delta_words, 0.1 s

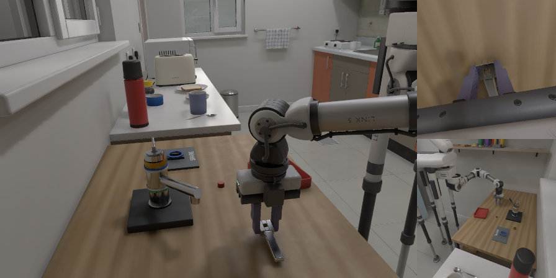R 96 387 526, -1 100 7, 99 0 14, 27. Base. Camera 413, -2 35 94, 100 5 0

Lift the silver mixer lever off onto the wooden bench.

R down 9 tipaway 0 close 27 B500500500
